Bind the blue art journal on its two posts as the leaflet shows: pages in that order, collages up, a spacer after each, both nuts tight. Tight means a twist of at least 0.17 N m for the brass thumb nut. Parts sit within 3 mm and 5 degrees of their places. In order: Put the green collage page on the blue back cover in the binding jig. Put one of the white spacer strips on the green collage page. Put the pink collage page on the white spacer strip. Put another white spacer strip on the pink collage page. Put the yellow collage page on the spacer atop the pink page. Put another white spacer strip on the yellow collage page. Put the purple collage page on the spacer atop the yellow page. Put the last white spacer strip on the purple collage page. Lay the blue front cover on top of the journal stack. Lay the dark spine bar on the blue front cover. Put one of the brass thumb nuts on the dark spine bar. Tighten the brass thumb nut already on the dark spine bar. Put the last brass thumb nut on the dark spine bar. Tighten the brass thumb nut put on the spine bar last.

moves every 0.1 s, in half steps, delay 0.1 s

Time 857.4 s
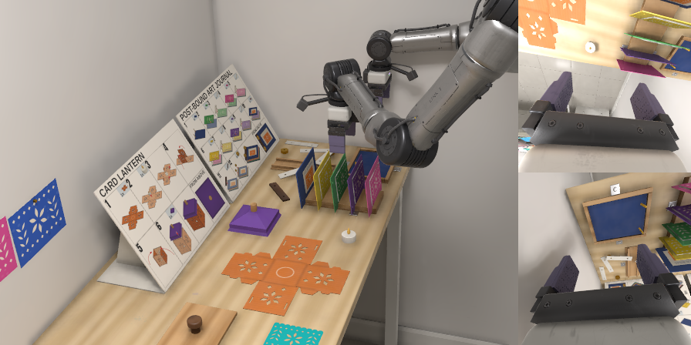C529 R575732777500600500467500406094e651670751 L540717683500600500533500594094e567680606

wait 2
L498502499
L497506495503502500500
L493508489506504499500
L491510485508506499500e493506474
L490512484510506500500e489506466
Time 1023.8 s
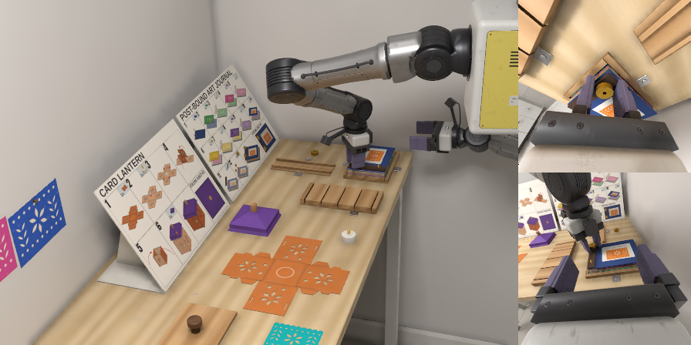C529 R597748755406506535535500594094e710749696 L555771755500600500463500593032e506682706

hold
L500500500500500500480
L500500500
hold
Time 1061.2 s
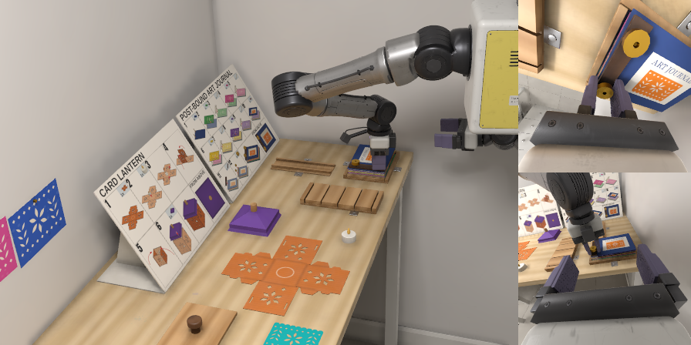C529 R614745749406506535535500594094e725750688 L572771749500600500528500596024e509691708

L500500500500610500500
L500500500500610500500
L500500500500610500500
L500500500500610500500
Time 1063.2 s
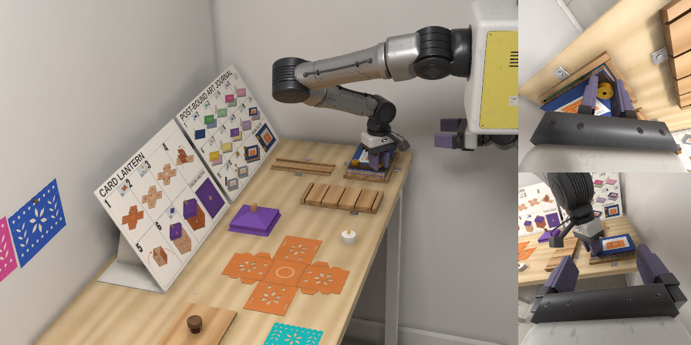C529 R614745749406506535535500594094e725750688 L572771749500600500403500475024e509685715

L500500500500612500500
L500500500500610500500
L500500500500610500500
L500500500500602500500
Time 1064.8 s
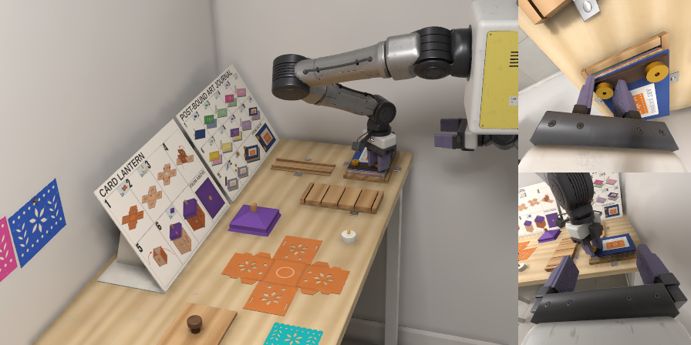C529 R614745749406506535535500594094e725750688 L572771749500600500443500582032e509683716

L500500500500412500500
L500500500500394500500e500500500
L500500500500390500500
L500498500500388500500
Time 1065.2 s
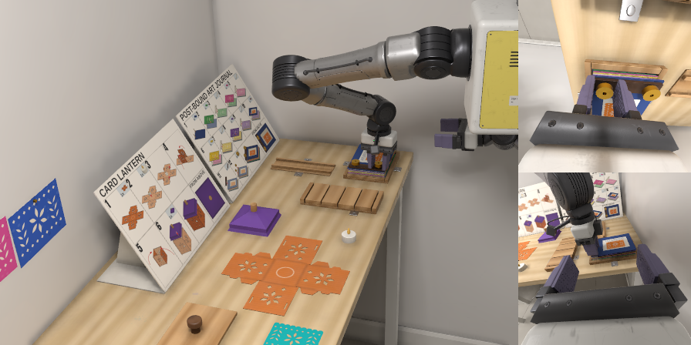C529 R614745749406506535535500594094e725750688 L572771749500600500403500522032e509684716

L500500500500390500500
L500500500500390500500
L500500500500390500500
L500500500500390500500
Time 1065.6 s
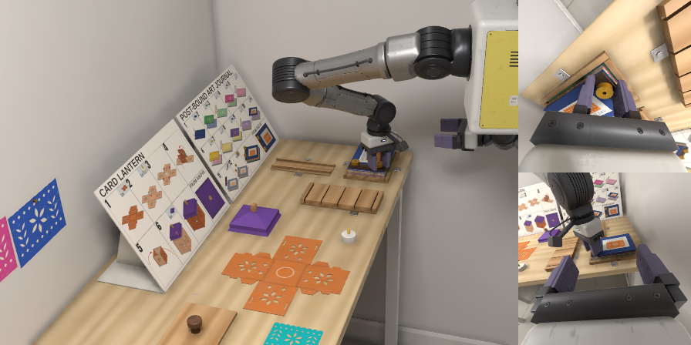C529 R614745749406506535535500594094e725750688 L572771749500600500418500442032e509685714

L500500500500390500500
L500500500500388500500
L500500500500388500500
L500500500500390500500
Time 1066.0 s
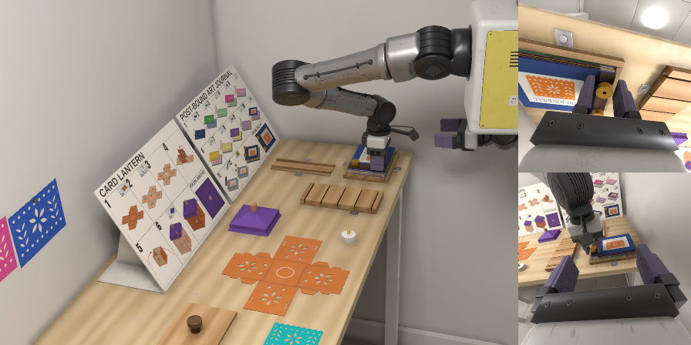C529 R614745749406506535535500594094e725750688 L572771749500600500489500401032e509686713

L500500500500390500500
L500500500500390500500e500500500
L500500500500390500500
L499500502500390500500
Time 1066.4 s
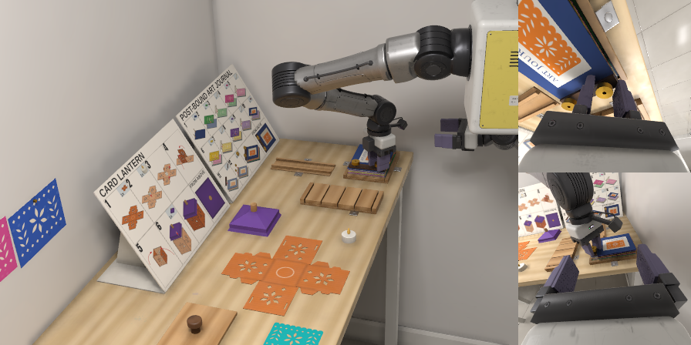C529 R614745749406506535535500594094e725750688 L571771749500600500566500425032e509687712

L501500498500390500500
L501500498500390500500
L500500500500390500500
L500500500500390500500
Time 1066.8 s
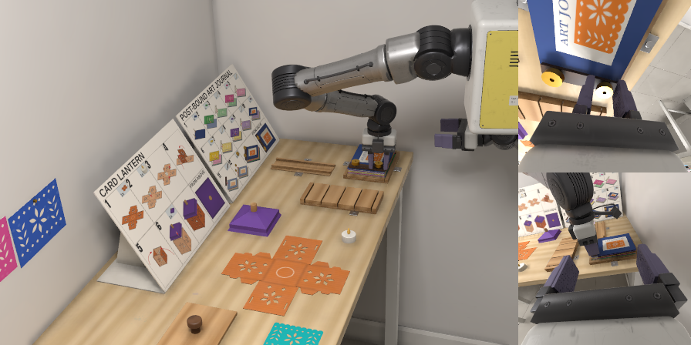C529 R614745749406506535535500594094e725750688 L571771749500600500600500498032e509689710

L500500500501390498500
L500500500501390498500
L500500500500390500500
L500500500500390500500
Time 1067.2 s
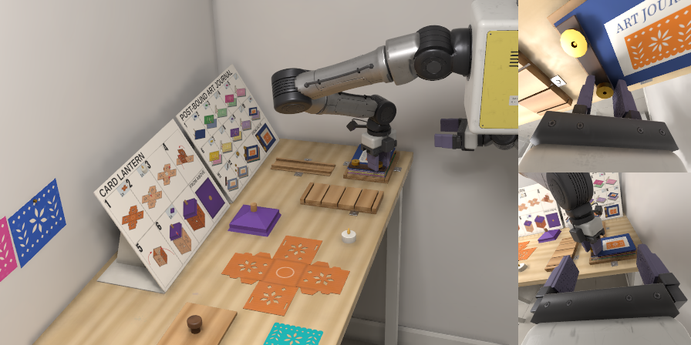C529 R614745749406506535535500594094e725750688 L572771749500600500568500573032e509691708

L500500500500390500500e501506496
L500500500500390500500
L500500500501396498500
L500500500501436498500
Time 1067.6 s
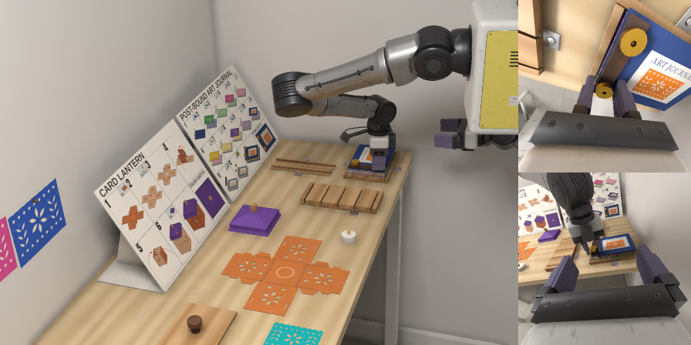C529 R614745749406506535535500594094e725750688 L571771749500600500493500600032e509692707

L500500500500478500500
hold
L500500500500500500481
hold
hold
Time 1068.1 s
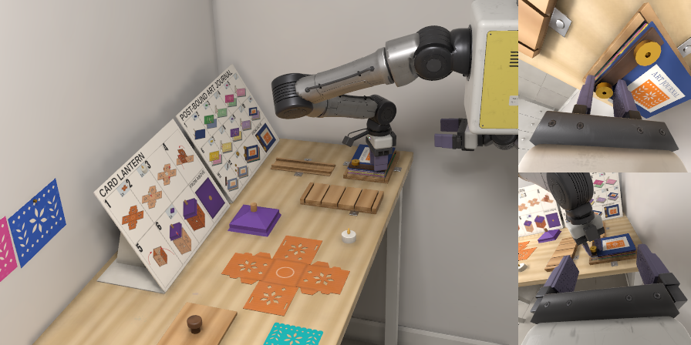C529 R614745749406506535535500594094e725750688 L571771749500600500483500599032e509693707

hold
hold
hold
L500500500500508500500
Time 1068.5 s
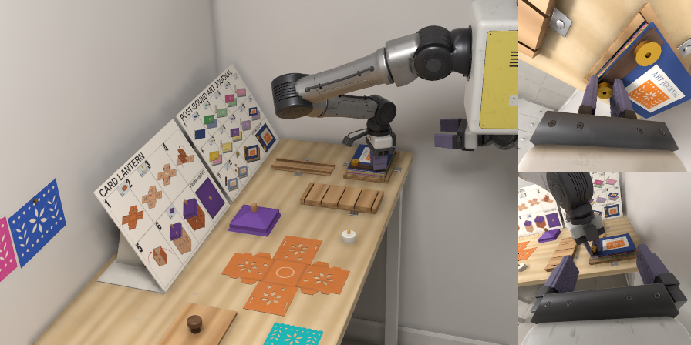C529 R614745749406506535535500594094e725750688 L571771749500600500483500599022e509693707

L500500500500546500500
L500500500500588500500
L500500500500608500500
L500500500500610500500
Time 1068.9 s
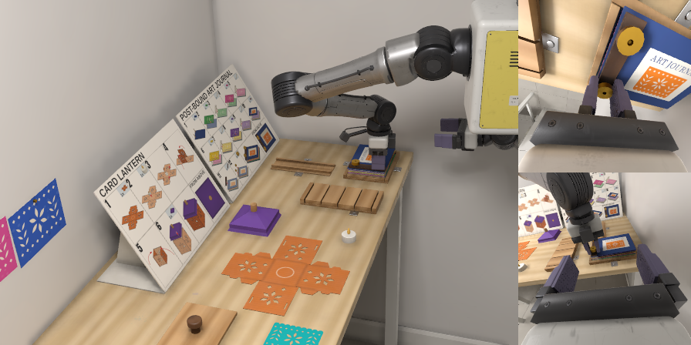C529 R614745749406506535535500594094e725750688 L571771749500600500538500592022e509691708

L500500500500610500500
L500500500500612500500
L500500500500610500500e500488513
L500500500500610500500
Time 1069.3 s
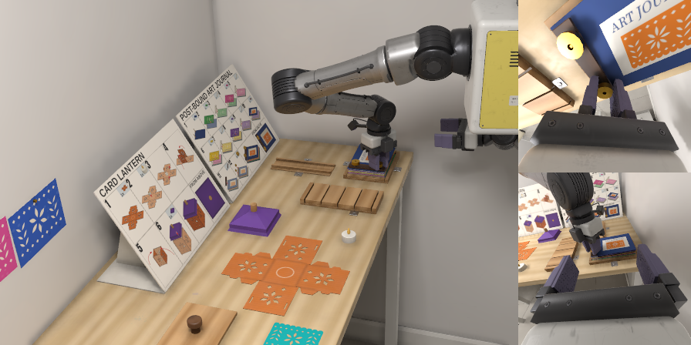C529 R614745749406506535535500594094e725750688 L572771749500600500594500534022e509689710

L500500500502610501500
L500500500502610501500
L498500499500610500500
L498500499500610500500
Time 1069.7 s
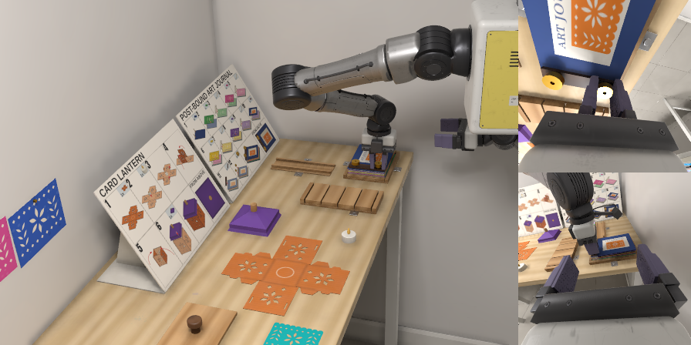C529 R614745749406506535535500594094e725750688 L572771749501600500588499453022e509688711

L498500499502610501500
L498500499502610501500
L498500499502612501500
L498500499502612501500
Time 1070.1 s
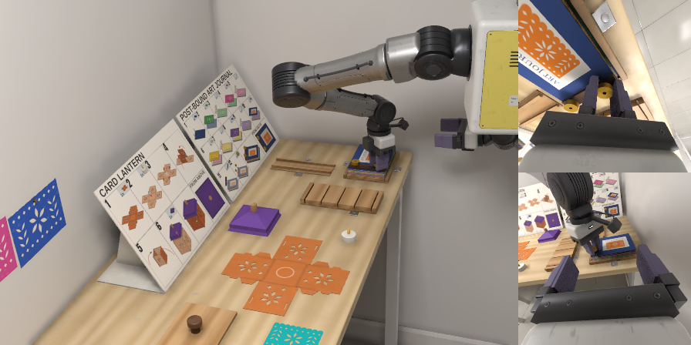C529 R614745749406506535535500594094e725750688 L572771749501600500524500403022e509687712

L500500500502610501500
L499500502502610501500
L499500502502610501500
L499500502502610501500
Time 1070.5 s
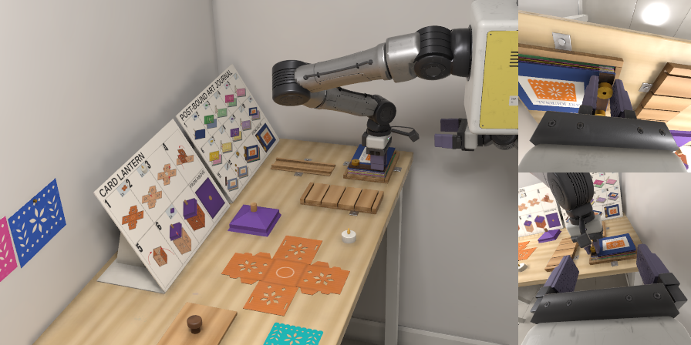C529 R614745749406506535535500594094e725750688 L572771749500600500444500417022e509686713

L499500502502612501500e501492508
L499500502500612500500
L499500502500610500500
L500500500500610500500
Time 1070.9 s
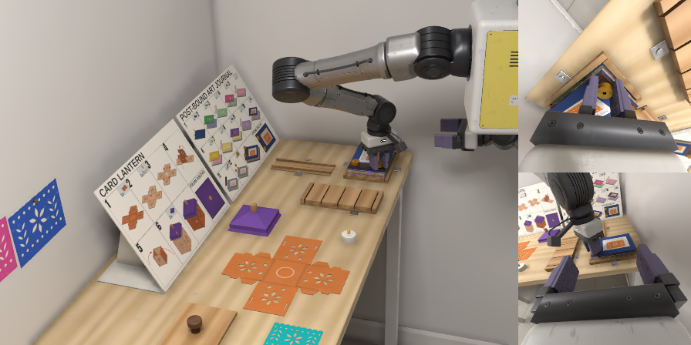C529 R614745749406506535535500594094e725750688 L572771749500600500401500486022e509684715

L500500500500610500500
L500500500500610500500
L500500500500610500500
L500500500500604500500
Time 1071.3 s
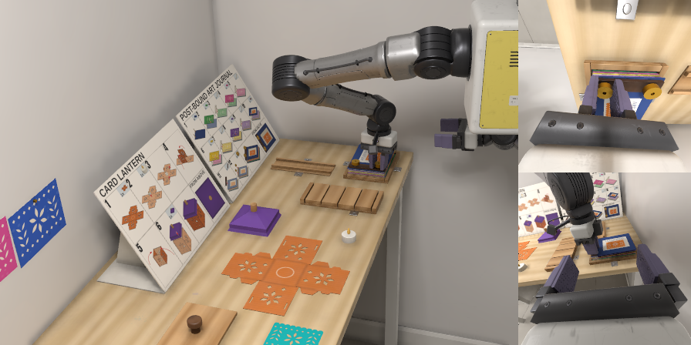C529 R614745749406506535535500594094e725750688 L571771749500600500423500564022e509684716

L500500500500564500500
L500500500500522500500
hold
hold
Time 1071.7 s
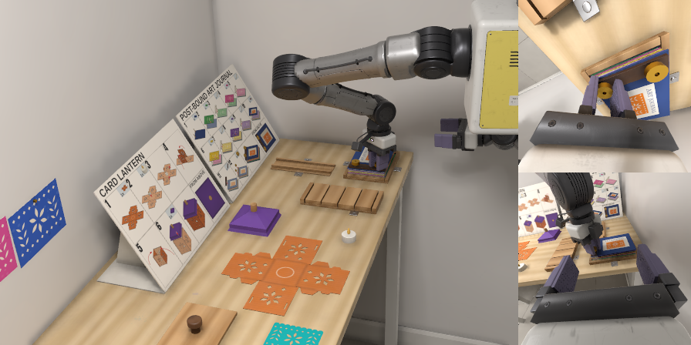C529 R614745749406506535535500594094e725750688 L571771749500600500445500583022e509683716

L500500500500500500510
hold
hold
hold
L500500500500492500500
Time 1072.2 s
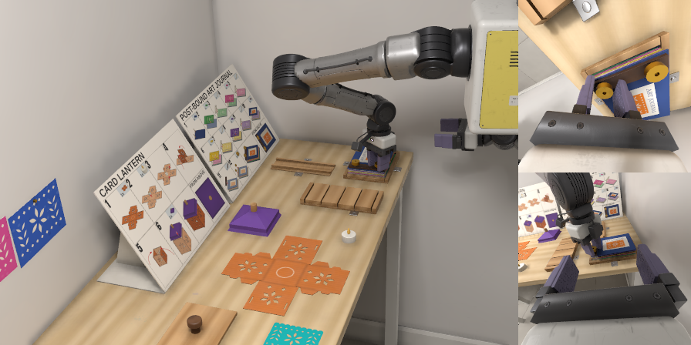C529 R614745749406506535535500594094e725750688 L571771749500600500445500583032e509683716

L500500500500454500500
L500500500500412500500
L500500500500392500500e500500500
L500500500500390500500
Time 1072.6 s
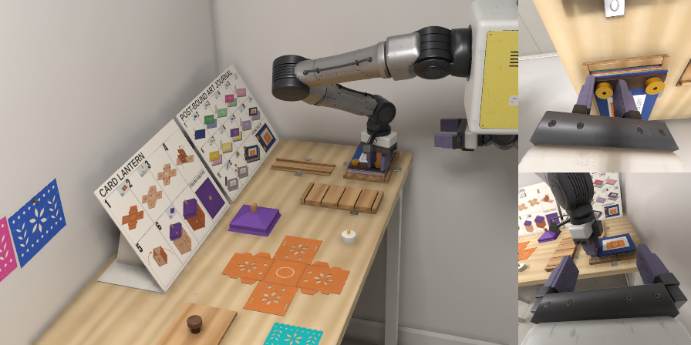C529 R614745749406506535535500594094e725750688 L571771749500600499409500542032e509684716

L502500501500390500500
L500500500500390500500
L500500500500390500500
L498500499500390500500
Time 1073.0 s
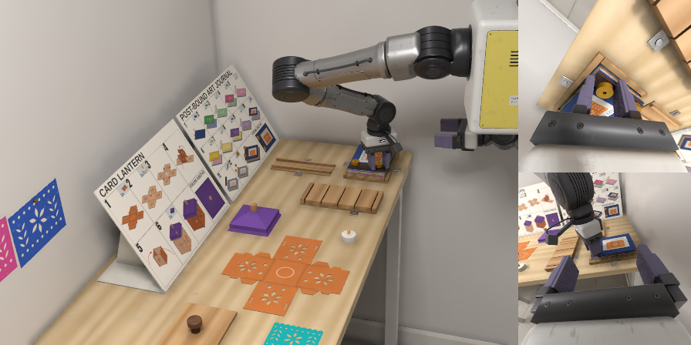C529 R614745749406506535535500594094e725750688 L571771749500600500408500461032e509685714

L500500500500388500500
L500500500500388500500
L500500500500390500500
L500500500500390500500
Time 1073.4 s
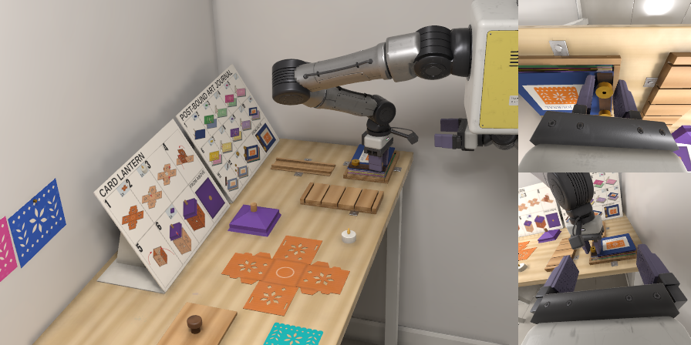C529 R614745749406506535535500594094e725750688 L571771749500600500468500405032e509686713

L500500500500390500500
L500500500500390500500
L500500500500390500500e500502500
L500500500500390500500
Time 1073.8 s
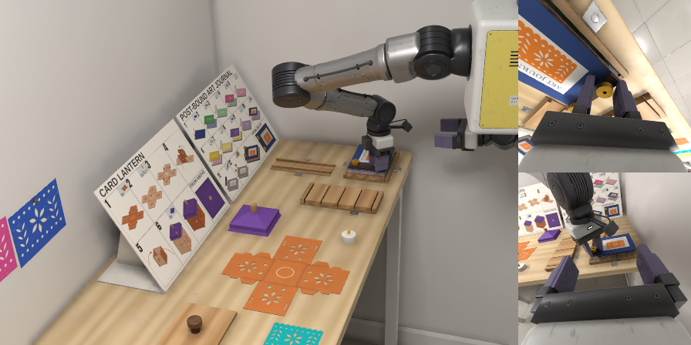C529 R614745749406506535535500594094e725750688 L571771749500600500549500413032e509687712

L500500500500390500500
L501500498500390500500
L500500500500390500500
L500500500500390500500
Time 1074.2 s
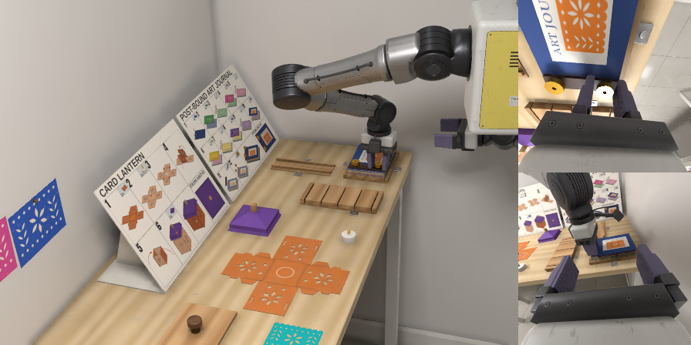C529 R614745749406506535535500594094e725750688 L571771749500600500597500478032e509689711

L500502500500390500500
L500502500501390498500
L500500500501388498500
L500498500500390500500
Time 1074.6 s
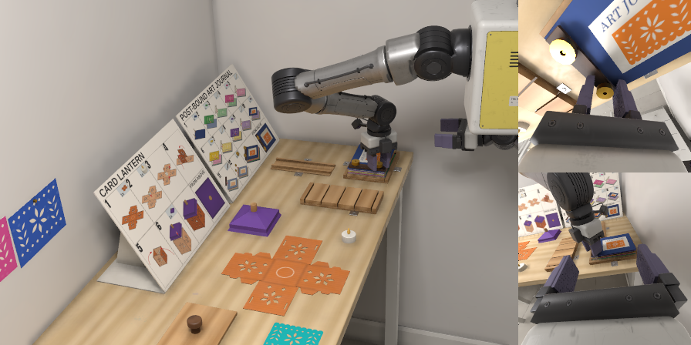C529 R614745749406506535535500594094e725750688 L571771749500600500582500557032e509690709

L500500500500390500500
L500500500500390500500e501504496
L500500500500390500500
L500500500501396498500
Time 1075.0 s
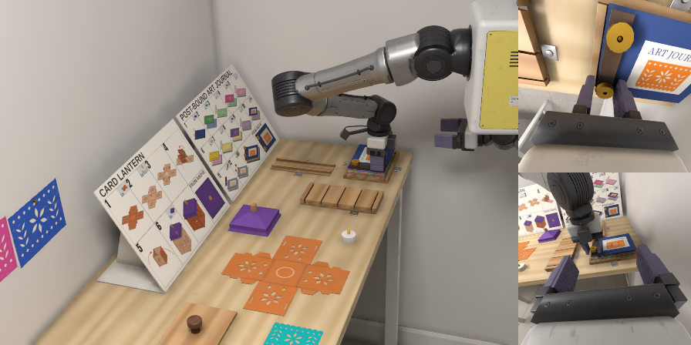C529 R614745749406506535535500594094e725750688 L571771749500600500512500599032e509692708

L500500500501436498500
L501500498500478500500
hold
L500500500500500500480
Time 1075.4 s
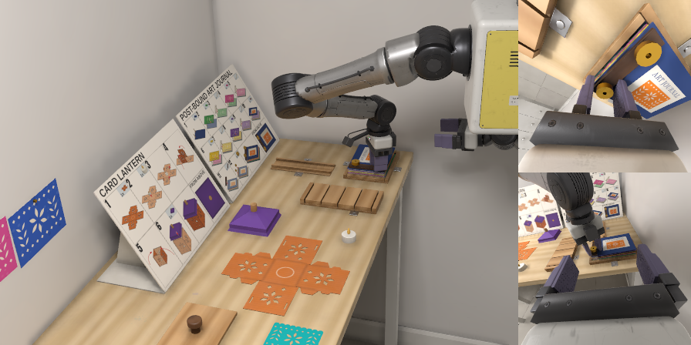C529 R614745749406506535535500594094e725750688 L572771749500600500483500599032e509693707

hold
hold
hold
hold
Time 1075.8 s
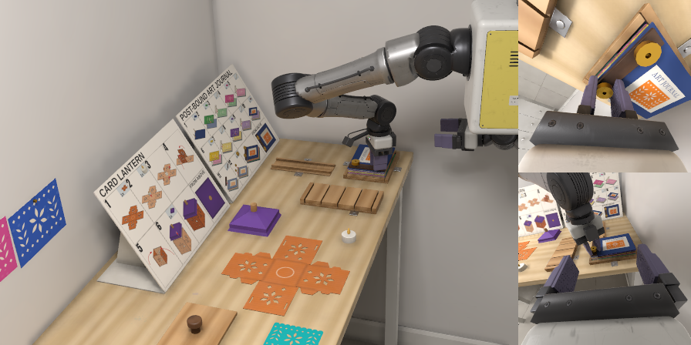C529 R614745749406506535535500594094e725750688 L571771749500600500483500599024e509693707

hold
L500500500500508500500
L500500500500548500500
L500500500500588500500
L500500500500606500500
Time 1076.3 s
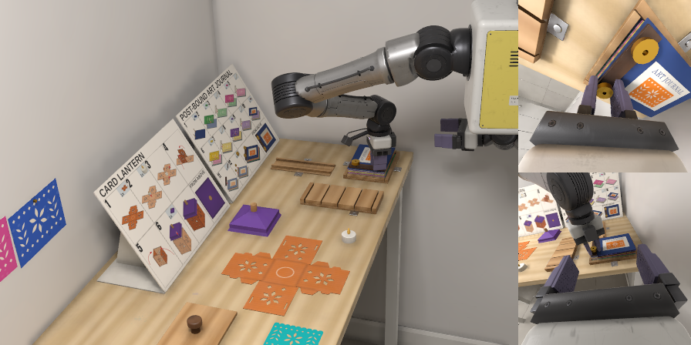C529 R614745749406506535535500594094e725750688 L571771749500600500508500600024e509692707

L500500500500610500500
L500500500500610500500
L500500500500610500500
L500500500500610500500
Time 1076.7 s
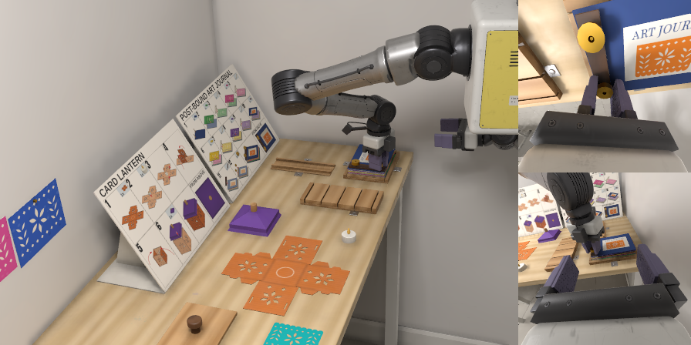C529 R614745749406506535535500594094e725750688 L571771749500600500579500562024e509690709

L500500500500610500500
L500500500502612501500e500488513
L500500500502612501500
L498500499499610502500
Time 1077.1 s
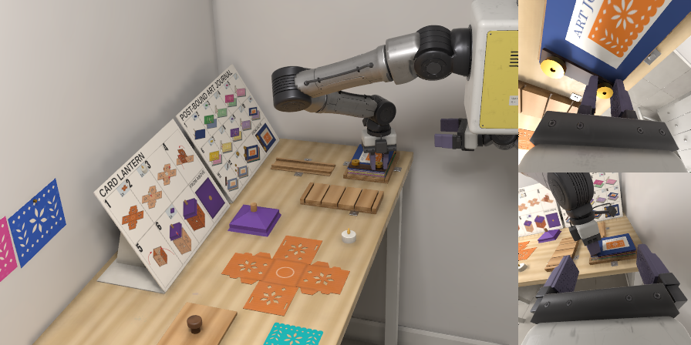C529 R614745749406506535535500594094e725750688 L572771749500600500598500482024e509688711

L498500499499610502500
L498500499502610501500
L498500499502610501500
L498500499502610501500
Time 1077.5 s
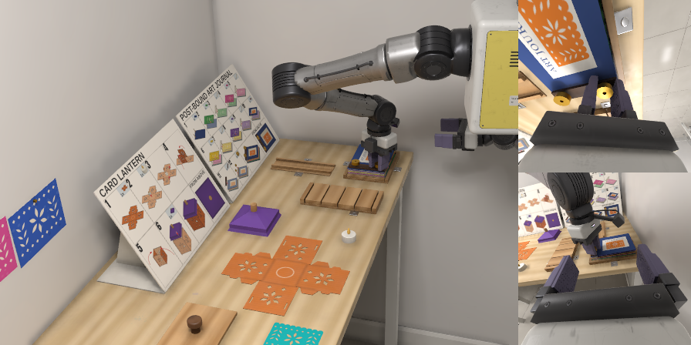C529 R614745749406506535535500594094e725750688 L572771749501600500553500415024e509687712

L497500500502612501500
L499500502500610503500
L499500502502610501500
L499500502500612500500
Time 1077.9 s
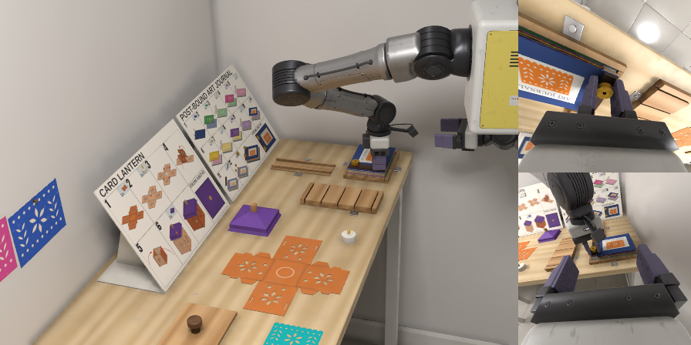C529 R614745749406506535535500594094e725750688 L572771749500600500473500404024e509686713

L499500502500612500500
L499500502500610500500
L499500502500610500500
L499500502500610500500
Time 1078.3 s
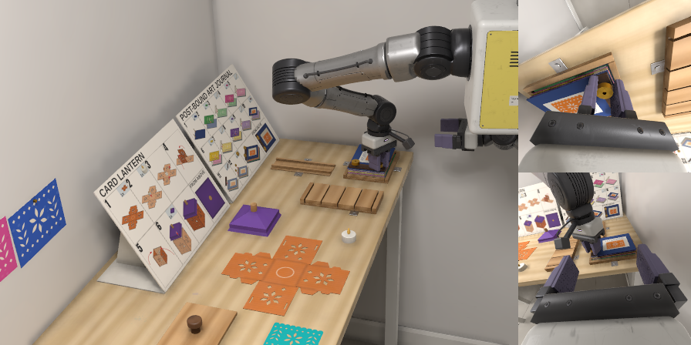C529 R614745749406506535535500594094e725750688 L572771749500600500410500456024e509685714

L499500502500610500500
L499500502500610500500e500488510
L499500502500612500500
L500500500500612500500
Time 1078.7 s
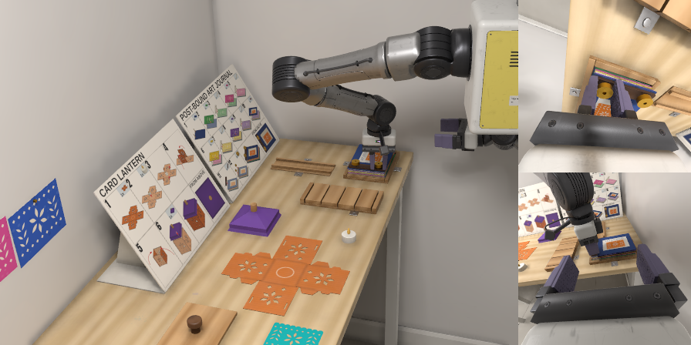C529 R614745749406506535535500594094e725750688 L571771749500600500407500537024e509683716

L500500500500602500500
L500500500500564500500
hold
hold
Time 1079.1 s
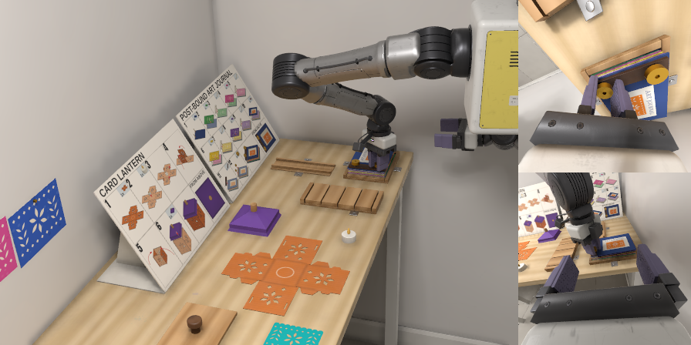C529 R614745749406506535535500594094e725750688 L571771749500600500444500583024e510683717

hold
L500500500500500500510
L500500500500500500508
hold
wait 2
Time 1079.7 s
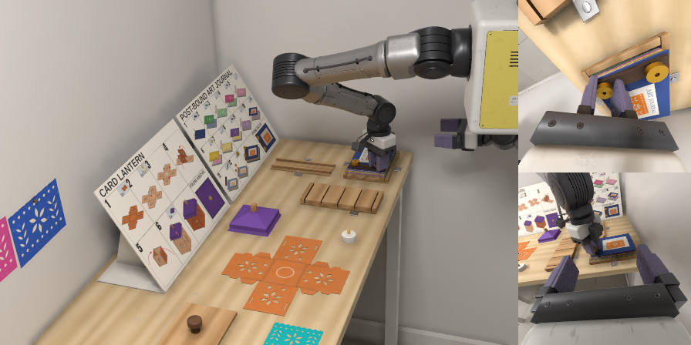C529 R614745749406506535535500594094e725750688 L571771749500600500444500583033e510683717

hold
L500500500500476500500
L500500500500430500500
L500500500500400500500
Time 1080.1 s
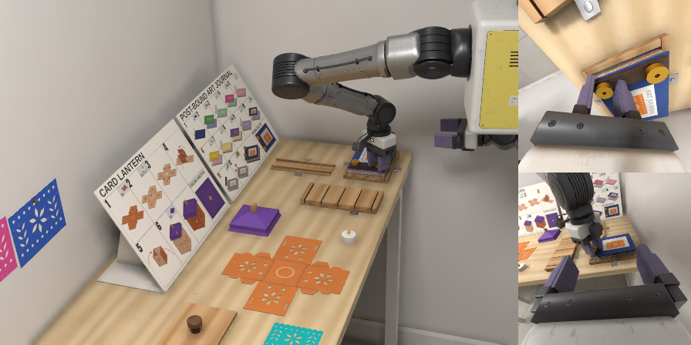C529 R614745749406506535535500594094e725750688 L571771749500600500433500574032e509683716

L502500501500390500500
L502500501500388500500
L500500500500390500500
L498500499500390500500
